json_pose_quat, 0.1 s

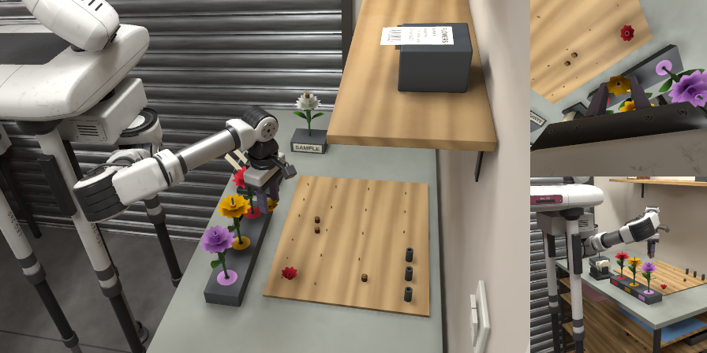R 601 -68 205, 0 0 -100, -33 -94 0, 38. Base. Camera 910 -976 997, -26 76 -60, 96 25 -10
{"arm": {"position": [0.601, -0.068, 0.205], "rotation": [0.002, 0.986, -0.168, 0.001], "gripper": 0.038}, "base": [0.000, 0.000, 0.000]}

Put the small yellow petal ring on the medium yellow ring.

{"arm": {"position": [0.550, -0.063, 0.227], "rotation": [0.000, 0.984, -0.181, -0.003], "gripper": 0.036}}
